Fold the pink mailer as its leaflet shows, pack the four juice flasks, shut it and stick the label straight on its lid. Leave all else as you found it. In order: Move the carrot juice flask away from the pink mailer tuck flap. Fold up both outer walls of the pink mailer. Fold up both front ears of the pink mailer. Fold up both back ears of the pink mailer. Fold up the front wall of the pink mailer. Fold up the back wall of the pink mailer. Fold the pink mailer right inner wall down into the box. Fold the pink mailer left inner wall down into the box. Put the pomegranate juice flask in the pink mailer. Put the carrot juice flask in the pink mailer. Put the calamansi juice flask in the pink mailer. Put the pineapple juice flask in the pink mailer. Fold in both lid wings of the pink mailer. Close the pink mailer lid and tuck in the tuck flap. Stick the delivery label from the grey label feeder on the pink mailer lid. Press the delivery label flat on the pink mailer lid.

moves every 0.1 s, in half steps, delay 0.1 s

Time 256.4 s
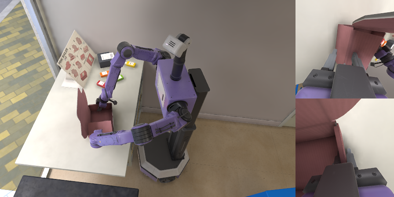C553 R423848485461592501487494599017e477727515 L437830421491582557487443581049e504733373

L488516533465500495505
L488524520459500500500
L486528511457498504505
L484532503458496512500
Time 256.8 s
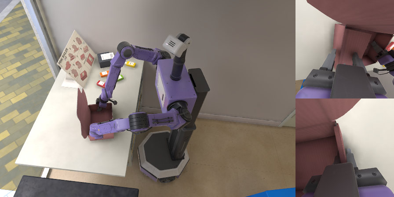C553 R423848485461592501487494599017e477727515 L436831427492591540486459590054e500726387

L483538498458494519500
L481544493462494526500
L478552489467492530496
L477552485471494534500
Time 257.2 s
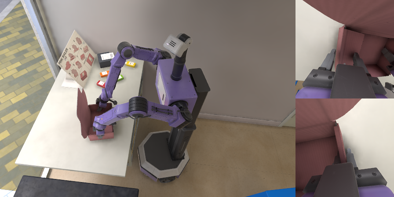C553 R423848485460592501487494599017e476727515 L435836426481597517487481597059e499720404

L481538480477494535500
L487522485485496526500
L492512491492498512500e501504523
Le499502496
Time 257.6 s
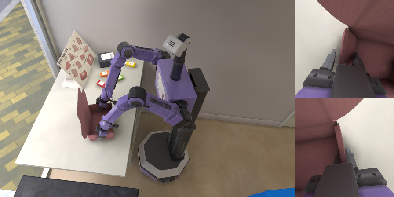C553 R423848485460592501486493599017e477727515 L433843424462592502486492599054e498722419

hold
Le497502484
hold
Le498502478
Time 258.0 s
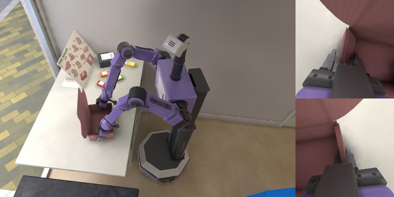C553 R423848485460592501486493599017e477727515 L433843424461592501486493599054e498722418

Le497502474
Le498504466
Le497506459
Le497510443
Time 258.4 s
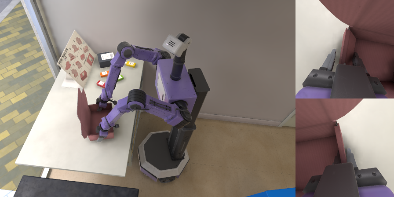C553 R423848485460592501486493599017e477727515 L433843424461592501486493599054e497722413

L493506498497500500488e496512449
L492510494490498503500e495510494
L492512491484496506493e496506532
L492512491481496502500e494504544
